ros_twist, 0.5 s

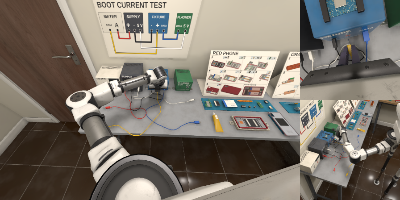R 786 -200 50, 43 -12 -90, -28 -96 -1, 11. Camera 246 -18 595, 64 -15 -76, -24 -97 0

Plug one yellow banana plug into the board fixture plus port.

twist: {linear: {x: 0.020, y: -0.008, z: 0.000}, angular: {x: -0.01, y: 0.00, z: 0.00}}
gripper: {position: 0.000}
